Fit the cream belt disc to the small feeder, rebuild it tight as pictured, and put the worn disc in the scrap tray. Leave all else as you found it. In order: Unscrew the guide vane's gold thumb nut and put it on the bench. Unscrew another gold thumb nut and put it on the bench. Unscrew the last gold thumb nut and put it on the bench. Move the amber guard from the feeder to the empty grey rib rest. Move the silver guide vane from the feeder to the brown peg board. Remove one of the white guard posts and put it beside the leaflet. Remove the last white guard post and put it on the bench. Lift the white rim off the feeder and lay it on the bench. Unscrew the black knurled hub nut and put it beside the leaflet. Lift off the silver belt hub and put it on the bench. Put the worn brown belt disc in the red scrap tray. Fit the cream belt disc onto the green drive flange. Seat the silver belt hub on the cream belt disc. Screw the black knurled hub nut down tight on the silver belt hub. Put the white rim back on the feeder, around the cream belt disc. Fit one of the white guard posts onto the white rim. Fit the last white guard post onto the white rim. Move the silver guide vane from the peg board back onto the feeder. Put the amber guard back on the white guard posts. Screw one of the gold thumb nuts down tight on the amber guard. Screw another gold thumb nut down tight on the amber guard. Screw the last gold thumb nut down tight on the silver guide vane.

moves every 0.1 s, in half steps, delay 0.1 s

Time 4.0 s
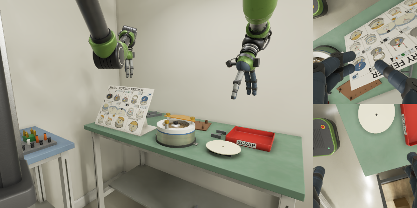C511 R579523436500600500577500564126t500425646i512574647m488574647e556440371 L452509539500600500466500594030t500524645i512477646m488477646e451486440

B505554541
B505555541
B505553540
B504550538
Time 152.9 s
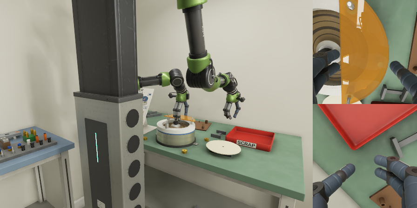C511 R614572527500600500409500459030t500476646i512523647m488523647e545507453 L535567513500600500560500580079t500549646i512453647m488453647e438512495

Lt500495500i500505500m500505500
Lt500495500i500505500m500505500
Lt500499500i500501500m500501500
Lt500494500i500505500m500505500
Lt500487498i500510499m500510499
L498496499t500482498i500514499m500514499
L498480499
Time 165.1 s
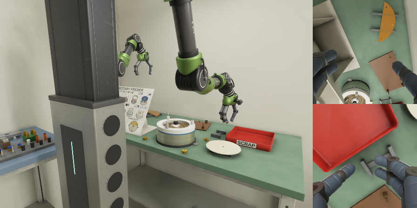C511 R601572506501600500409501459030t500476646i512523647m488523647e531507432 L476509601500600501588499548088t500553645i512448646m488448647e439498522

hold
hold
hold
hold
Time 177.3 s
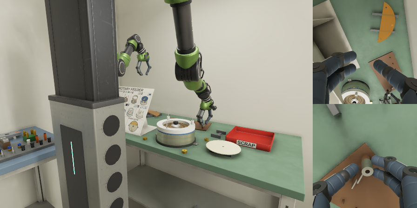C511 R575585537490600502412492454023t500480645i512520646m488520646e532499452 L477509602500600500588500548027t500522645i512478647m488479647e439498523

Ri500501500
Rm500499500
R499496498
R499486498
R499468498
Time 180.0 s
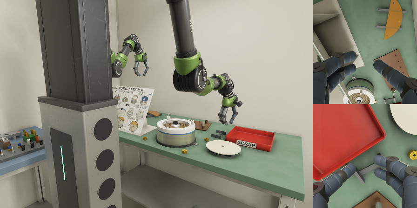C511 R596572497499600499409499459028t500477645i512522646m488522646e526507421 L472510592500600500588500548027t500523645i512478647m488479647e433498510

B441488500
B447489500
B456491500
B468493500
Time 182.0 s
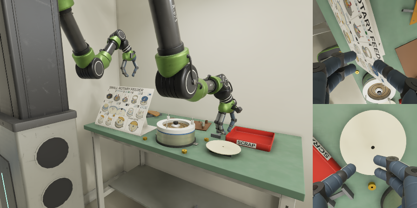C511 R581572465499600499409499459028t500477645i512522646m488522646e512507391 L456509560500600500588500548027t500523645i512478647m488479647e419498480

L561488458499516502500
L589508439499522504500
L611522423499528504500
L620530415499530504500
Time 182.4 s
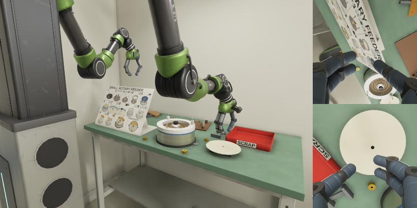C511 R581572466500600499409499459028t500477645i512522646m488522646e512507391 L464508554499600500591501541027t500523645i512478647m488479647e422498479

L623532411499532504500
L623532410499532504500
L623532410497534503500
L623534411498534501500
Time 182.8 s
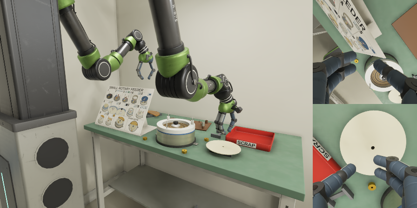C511 R581572465499600500409499459028t500477645i512522646m488522646e512507391 L485513541496600500597504524027t500523645i512478647m488479647e430499473

L620536415499534502500
L612544419499534502500
L593558432499528502500
L572574447499518502500
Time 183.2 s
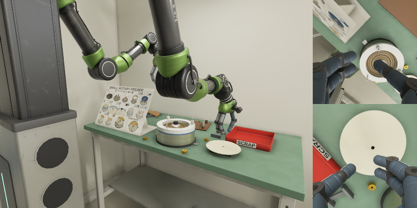C511 R581572465499600499409499459028t500477645i512522646m488522646e512507391 L506520527494600500600506504027t500523645i512478647m488479647e438499468

L546586466500510500500
L525590478
L509590490
L501588496
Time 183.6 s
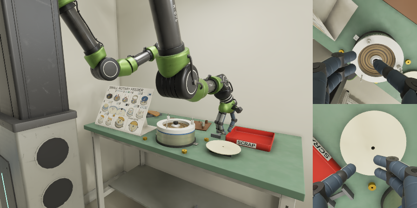C511 R581572465499600500409499459028t500477645i512522646m488522646e512507391 L516533520492600500600508496027t500523645i512478647m488479647e440499464

R498498499 L499588498
L497588497
L497584497
L498574499
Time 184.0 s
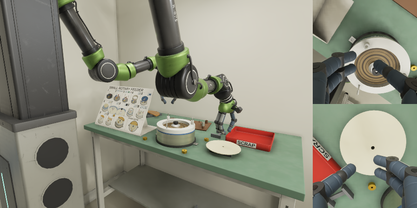C511 R581572465499600500409499459028t500477645i512522646m488522646e512507391 L517548519493600500600507496027t500523645i512478647m488479647e438500463

L498550499
hold
hold
hold
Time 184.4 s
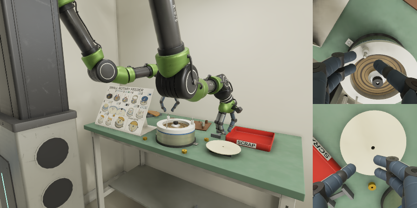C511 R581572465499600500409499459028t500477645i512522646m488522646e512507391 L517558519493600500600507496027t500523645i512478647m488479647e438501462

hold
L498512499
L499526502
L499538502500498500500
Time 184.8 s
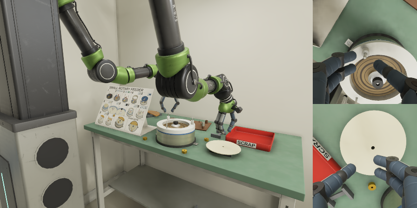C511 R581572465499600500409499459028t500477645i512522646m488522646e512507391 L517559519493600500600507496027t500523645i512478647m488479647e438501462

L499540502
L498540501
L496538499
L496526499
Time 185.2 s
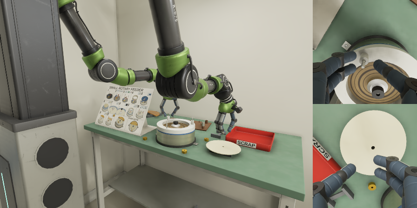C511 R581572465499600500409499459028t500477645i512522646m488522646e512507391 L517566520493600500600507496027t500523645i512478647m488479647e438500463

hold
hold
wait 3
Lt500495500i500506500m500506500
hold
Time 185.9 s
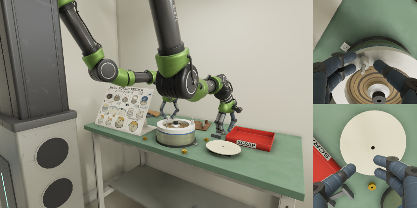C511 R581572465499600500409499459028t500477645i512522646m488522646e512507391 L516569520493600500600507496027t500523645i512478647m488479647e439500463

Lt500495500i500506500m500506500
Lt500495500i500506499m500506499
Lt500495500i500506500m500506500
Lt500495500i500506500m500506500
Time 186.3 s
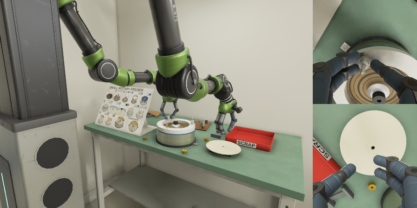C511 R581572465499600500409499459028t500477645i512522646m488522646e512507391 L516569520493600500600507496014t500517645i512485647m488486647e438500463

Lt500495500i500505500m500505500
Lt500500499i500506500m500501500
Lt500498499i500502499m500503499
Lt500494498i500504498m500506498
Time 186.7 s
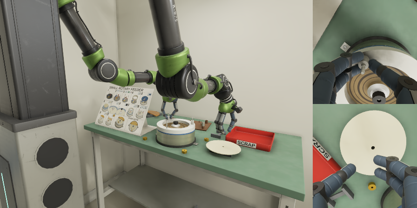C511 R581572465499600500409499459028t500477645i512522646m488522646e512507391 L516569520493600500600507496007t500513646i512490647m488489647e438500463

Lt500490496i500505497m500508497
Lt500492497m500506497
L499488498
L499468498
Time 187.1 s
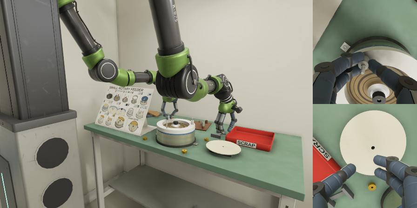C511 R581572465499600500409499459028t500477645i512522646m488522646e512507391 L516569520493600500600507496005t500512645i512491647m488491647e439500463

L499450498
L498438499
L494434498
L490430497
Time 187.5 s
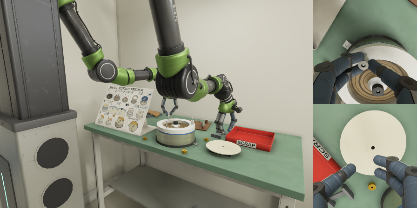C511 R581572465499600500409499459028t500477645i512522646m488522646e512507391 L517563520493600500600507496005t500512645i512491647m488490647e438501462

L466440490500494500500
L423456479500484500500
L380478468500472500500
L353488462500466500500t500492497i500506497m500507497
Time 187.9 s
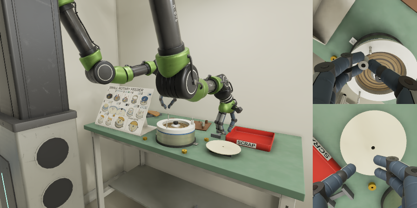C511 R581572465499600500409499459028t500477645i512522646m488522646e512507391 L512553518493600500600507500005t500512645i512491647m488490647e434503460

L344496457499464502500i500507497m500508497
L342502457499462502500t500491496
L357522461499466502500
L380548468499472502500
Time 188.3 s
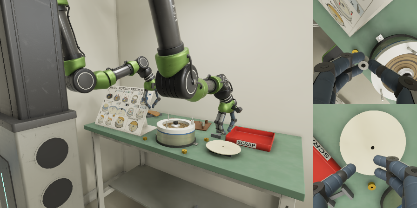C511 R581572465499600500409499459028t500477645i512522646m488522646e512507391 L487551512494600499598506519004t500512645i512491646m488491647e416510446

L415574477499480502500
L450588485
L476594491
L490594497
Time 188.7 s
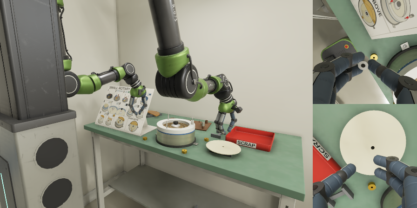C511 R581572465499600500409499459028t500477645i512522646m488522646e512507391 L471561507494600498594507532004t500512645i512491646m488490647e406512434

L497596497
L499594498
L499590498
L499584498
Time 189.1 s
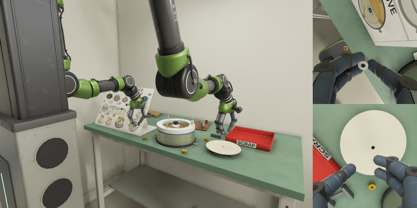C511 R581572466499600500409499459028t500477645i512522646m488522646e512507391 L470578507493600498594507533004t500512645i512491646m488490647e405512434

L498570499
L498550499
L498528499
L499512498
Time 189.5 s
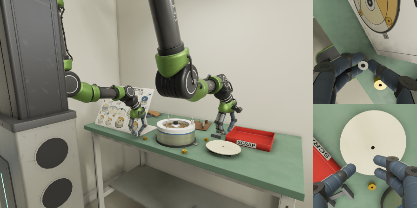C511 R581572465499600500409499459028t500477645i512522646m488522646e512507391 L470590507493600498594507533004t500512645i512491646m488490647e407512436

hold
L499500498
hold
hold
hold
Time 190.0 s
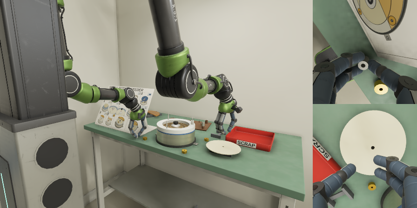C511 R581572465499600500409499459028t500477645i512522646m488522646e512507391 L470592507493600498594507533004t500512645i512491646m488490647e407512436

hold
L498500499
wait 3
R478488516500496500500m500499500 Lt500496499i500504499m500504499
R457476537499492502500 L498498499t500501500i500501500m500501500
R429460562499486504500 Lt500501500i500499500m500499500
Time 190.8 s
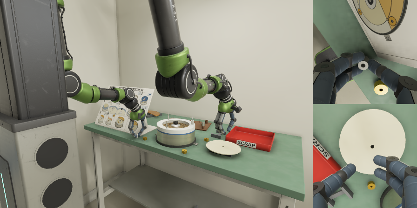C511 R580571467499600500409499458028t500477645i512522646m488522646e512507391 L470592507493600498594507533005t500512645i512491647m488490647e407512436

R411450580499482504500 L498494499t500502500i500497500m500497500
R398444590498480506500 L498478499t500503500i500496500m500496500
R394442596496480505500 L497458497500502500500t500508500i500490500m500490500
R395442594496480505500 L491446495500508500500t500512500i500487500m500487500
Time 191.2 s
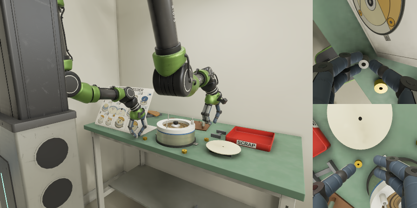C511 R565563480497600498414497449028t500477645i512522646m488521646e510506395 L470590507493600498594507533012t500516645i512487647m488487647e407512436

R400448589498480506500 L486446492500518500500t500509500
R421476568498484506500 L484460491501544498500
R446504547499490504500 L484476491501570498500
R472516523 L480486490499594498500
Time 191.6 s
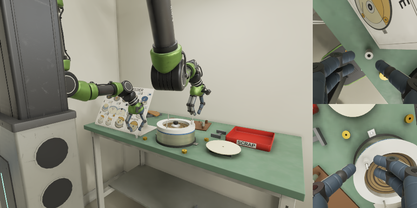C511 R550556494495600496420494441028t500477645i512522646m488521646e508503404 L468582506493600499598507518033t500526645i512476647m488475647e405512433

R487512509 L478490489498610499500
L476490491501618498500
L477488493503624497500
L481490501510626495500
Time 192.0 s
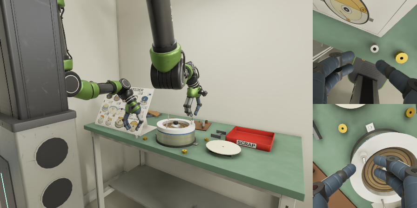C511 R547559496495600496420493440028t500477645i512522646m488521646e507502406 L464581505495600504590506457034t500526645i512475647m488475647e407512436

L486492511514626494500
L490494518521626494500
L494496521522624496500
L494498521527624502500
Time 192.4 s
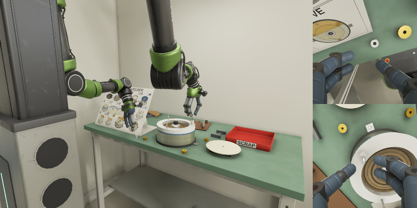C511 R547559496494600496420493440028t500477645i512522646m488521646e507502406 L462580507505599514539511409034t500526645i512475647m488475647e409512441

L494498521529624507500
L490496518530624511500
L487494515529624515500
L475492501523622521500
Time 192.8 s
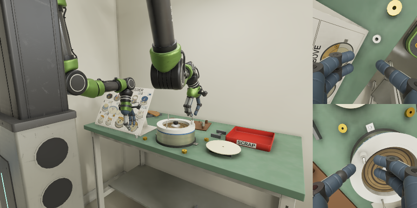C511 R547559496494600496420493440028t500477645i512522646m488521646e507502406 L461580511515596523469527409034t500526645i512475647m488475647e411511442

L463488485517622528500
L452486467509622534500
L445482454504622537500
L440480449497624537500
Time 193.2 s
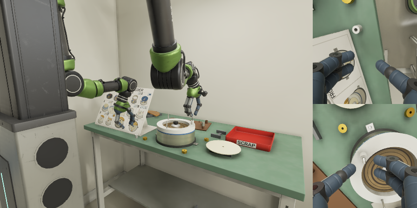C511 R547559496494600496420493440028t500477645i512522646m488521646e507502406 L455578509517596520414524455034t500526645i512475647m488475647e409512438

L439480446493624536500
L439482446491624531500
L441484447490624526500
L442486449489626522500
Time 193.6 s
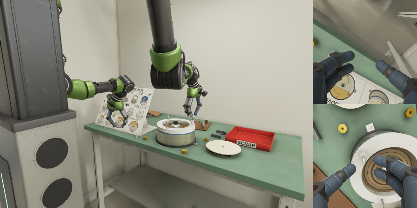C511 R547559496494600496420493440028t500477645i512522646m488521646e507502406 L445575500508599507403506523034t500526645i512475647m488475647e401512429

L447488455491626516500
L452490465495626511500
L460490473500624506500
L464490481503622503500
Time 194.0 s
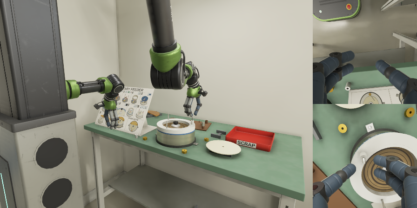C511 R547559496494600496420493440028t500477645i512522646m488521646e507502406 L436573493501600499443502582034t500526645i512475647m488475647e390510416

L469490484504612499500
L478492489502578499500
L489494495502542499500
hold
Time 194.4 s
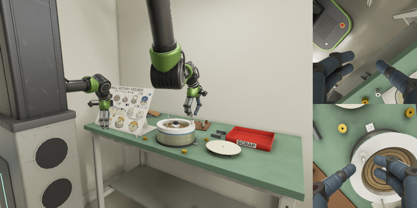C511 R547559496494600496420493440028t500477645i512522646m488521646e507502406 L431572491500600499498501600034t500526645i512475647m488475647e384505403

hold
hold
hold
R501512498 L499500498
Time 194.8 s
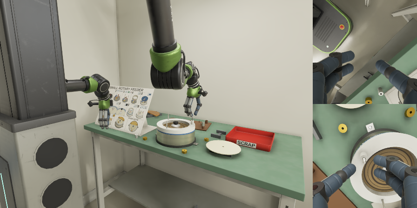C511 R547559496494600496420493440028t500477645i512522646m488521646e507502406 L431572491500600500501500600034t500526645i512475647m488475647e384504401

R500526500
R502538501500498500500
R502540501
R501542498
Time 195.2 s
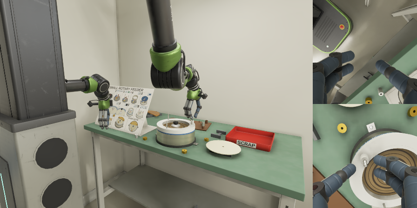C511 R548563496494600496421493439028t500477645i512522646m488521646e507502407 L431572491500600500501500600034t500526645i512475647m488475647e384504401

R501538498
R499526498
R499512498
R499504498
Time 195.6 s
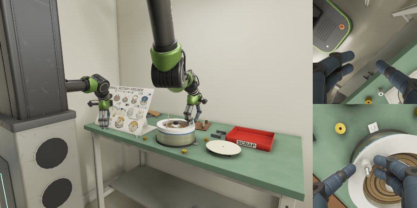C511 R548569496494600495421493439028t500477645i512522646m488521646e508501408 L431572491500600500501500600034t500526645i512475647m488475647e384504401

hold
hold
hold
Rt500505500i500495500m500496500
hold
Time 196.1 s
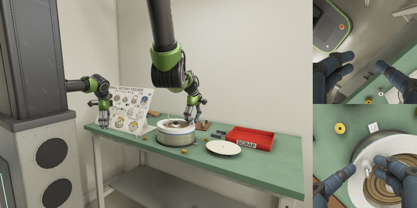C511 R548570496495600496421493439027t500477645i512522646m488521646e508501408 L431572491500600500501500600034t500526645i512475647m488475647e384504401

Rt500505500m500496500
Rt500505500i500495500m500496500
Rt500505500i500495500m500496500
Rt500505500i500495500m500496500
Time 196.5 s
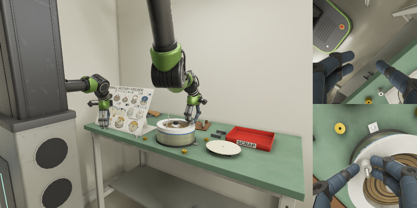C511 R548569496494600496421493439015t500484645i512516647m488516646e508501407 L431572491500600500501500600034t500526645i512475647m488475647e384504401

Rt500505500i500495500m500496500
Rt500505500i500495500m500496500
Rt500501500i500499500m500496500
Rt500499500m500495500
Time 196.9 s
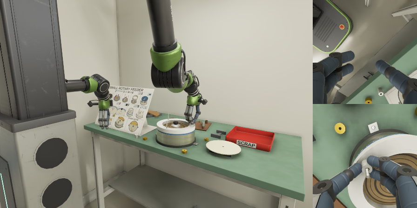C511 R548569496495600496421493439007t500488646i512512647m488512647e508501407 L431572491500600500501500600034t500526645i512475647m488475647e384504401

Rt500504499i500497499m500499500
Rt500508497i500494498m500498499
Rt500509496i500493498m500497498
Rm500496498
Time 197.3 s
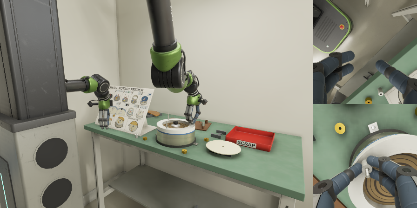C511 R548569496495600496421493439005t500489646i512511647m488511647e508501408 L431572491500600500501500600034t500526645i512475647m488475647e384504401

R499488498t500507497
R499470498
R499454498
R499444498
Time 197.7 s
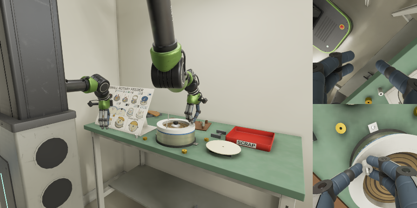C511 R548567496495600496421493439005t500489645i512511647m488511646e508501407 L431572491500600500501500600034t500526645i512475647m488475647e384504401

R499440498
R499438498
R500452479500502500500
R500480450500506500500
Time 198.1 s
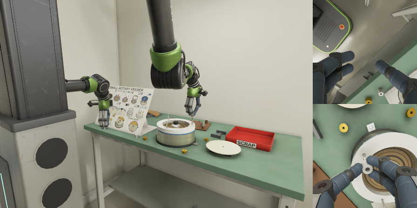C511 R548557496495600496421493439005t500489645i512511647m488511646e507502407 L431572491500600500501500600034t500526645i512475647m488475647e384504401

R501516415500508500500
R500546387500510500500i500493497m500495498
R499566379500512500500
R499578385500512500500
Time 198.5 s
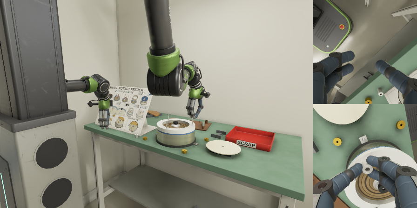C511 R548560483495600496418493443005t500489645i512511647m488511646e505506397 L431572491500600500501500600034t500526645i512475647m488475647e384504401

R500586408498510499500
R500592437498506499500
R500592465
R499590483
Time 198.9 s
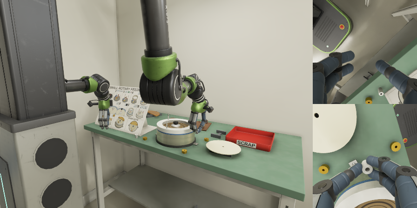C511 R548575468494600496415493447005t500489645i512511647m488511646e501510384 L431572491500600500501500600034t500526645i512475647m488475647e384504402

R498582493
R497572495
R499556498t500508497i500492497m500494497
R499540498t500509497m500493497
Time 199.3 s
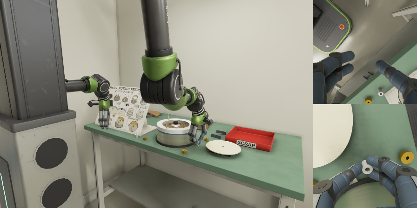C511 R548588467494600496415493447004t500489645i512511647m488511646e501510384 L431572491500600500501500600034t500526645i512475647m488475647e384504402

R501522498
R499510498
Rt500507497i500493497m500495498
R498500499t500506498i500494498m500496499
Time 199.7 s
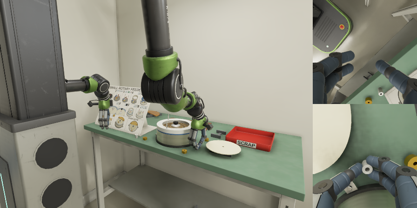C511 R548592467494600496415493447004t500490645i512511647m488511646e502510385 L431572491500600500501500600034t500526645i512475647m488475647e384504401

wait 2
Rt500505498i500495498m500497498
Rt500502499i500498499m500499499
Rt500499500i500501500m500501500
Rt500498500i500502500m500502500
Rt500497500i500503500m500503500
Rt500496500i500504500m500504500
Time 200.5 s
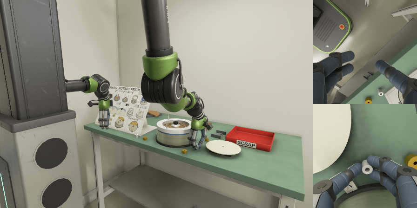C511 R548593467494600496415493447008t500488646i512512647m488512646e502510385 L431572491500600500501500600034t500526645i512475647m488475647e384504402

Rt500488500i500511500m500512501
Rt500481500i500518500m500519501
Rt500475500i500524500m500525500
Rt500474500i500527500m500527500
